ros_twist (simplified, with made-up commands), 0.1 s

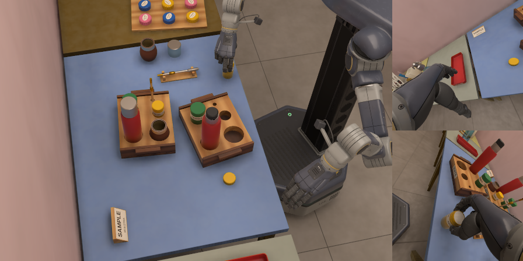R 331 -186 67, 0 0 -100, 65 76 0, 34, tips 15 22 124, 24 71 125, 6 71 125, -10 40 62, -21 39 56. L 486 461 261, 0 0 -100, -100 0 0, 96, tips 15 12 123, 21 -106 124, 4 -106 125, -13 -107 122, -28 -104 102. Base. Camera 1120 920 1657, -28 -47 -84, -87 49 1

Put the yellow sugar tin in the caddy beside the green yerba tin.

right_twist: {linear: {x: 0.003, y: 0.008, z: 0.032}, angular: {x: 0.00, y: 0.01, z: -0.04}}
right_gripper: {position: 0.019}
right_thumb: {thumb_x: 0.000, thumb_y: 0.000, thumb_z: 0.000}
right_index: {index_x: 0.000, index_y: 0.000, index_z: 0.000}
right_middle: {middle_x: 0.000, middle_y: 0.000, middle_z: 0.000}
right_ring: {ring_x: 0.000, ring_y: 0.000, ring_z: 0.000}
right_little: {little_x: -0.002, little_y: 0.005, little_z: -0.012}
left_twist: {linear: {x: 0.000, y: 0.000, z: 0.000}, angular: {x: 0.00, y: 0.00, z: 0.00}}
left_gripper: {position: 0.096}
left_thumb: {thumb_x: 0.000, thumb_y: 0.000, thumb_z: 0.000}
left_index: {index_x: 0.000, index_y: 0.000, index_z: 0.000}
left_middle: {middle_x: 0.000, middle_y: 0.000, middle_z: 0.000}
left_ring: {ring_x: 0.000, ring_y: 0.000, ring_z: 0.000}
left_little: {little_x: 0.000, little_y: 0.000, little_z: 0.000}
cmd_vel: {linear: {x: 0.000, y: 0.000}, angular: {z: 0.00}}
